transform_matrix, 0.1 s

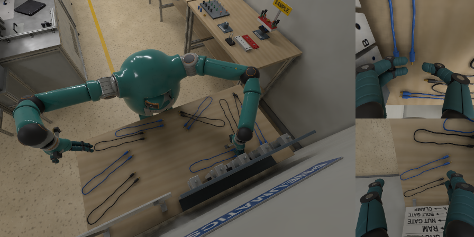R 315 -464 255, 0 0 -100, 0 100 0, 126, tips 0 -75 146, 12 74 147, -12 74 147. L 541 325 43, 1 14 -99, -100 7 0, 26, tips 0 22 130, 12 -21 130, -12 -21 131. Base. Camera 673 -126 974, -42 20 -88, 40 92 2
right matrix: -1.000 0.000 0.001 0.315 0.000 1.000 0.000 -0.464 -0.001 0.000 -1.000 0.255; gripper: 0.126; thumb: 0.000 -0.075 0.146; index: 0.012 0.074 0.147; middle: -0.012 0.074 0.147
left matrix: -0.074 -0.997 0.009 0.541 -0.987 0.075 0.140 0.325 -0.140 0.001 -0.990 0.043; gripper: 0.026; thumb: 0.000 0.022 0.130; index: 0.012 -0.021 0.130; middle: -0.012 -0.021 0.131
base: 0.000 0.000 0.000

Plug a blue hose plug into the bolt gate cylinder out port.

left matrix: -0.075 -0.997 0.009 0.542 -0.987 0.075 0.140 0.322 -0.140 0.001 -0.990 0.038; thumb: 0.000 0.022 0.129
